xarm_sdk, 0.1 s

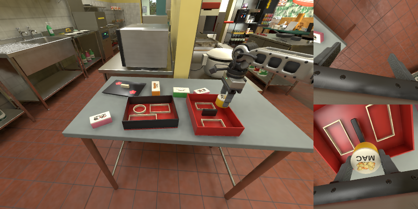R 533 -362 109, 0 0 -100, 96 -28 0, 57. L 359 419 251, 0 0 -100, -43 90 0, 110. Base. Camera 125 -9 431, 78 -8 -62, -10 -99 0
right.set_servo_cartesian([532.7, -362.4, 108.7, -180.0, -0.2, 73.7])
right.set_gripper_position(442)
left.set_servo_cartesian([359.0, 419.4, 251.0, 179.9, 0.1, -154.6])
left.set_gripper_position(850)
base.move(0.0, 0.0, 0.0)

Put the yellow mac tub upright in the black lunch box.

right.set_servo_cartesian([533.6, -361.6, 109.2, -180.0, -0.1, 73.7])
right.set_gripper_position(411)
left.set_servo_cartesian([359.1, 420.6, 250.8, 179.9, 0.0, -154.5])
base.move(56.4, 1.5, 3.4)
